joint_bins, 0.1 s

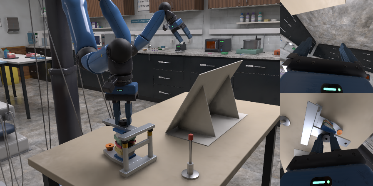R joints 49 23 83 0 -107 -142, 401 -584 145, -1 1 -100, -100 -5 1, 25. L joints 15 17 127 0 -109 25, 550 340 350, 55 14 -82, -57 78 -24, 94. Torso joints 830. Base. Camera 631 -1333 439, -22 94 -25, 98 21 -4

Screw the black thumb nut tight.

128 128 128 128 128 147 0 128 128 128 128 128 128 255 128 128 128 128
